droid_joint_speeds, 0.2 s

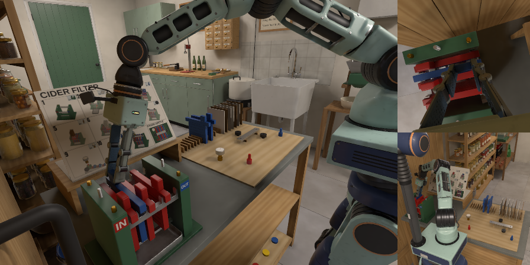R joints -29 56 33 68 -18 47 -33, 461 547 211, 0 34 -94, 100 -1 0, 31. Torso joints 445. Base. Camera -2 723 486, 65 -66 -38, -72 -69 -4

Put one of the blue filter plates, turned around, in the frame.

[-0.01, 0.08, -0.03, 0.01, -0.02, -0.09, -0.01, 1.00, 0.000, 0.000, 0.000, 0.00]
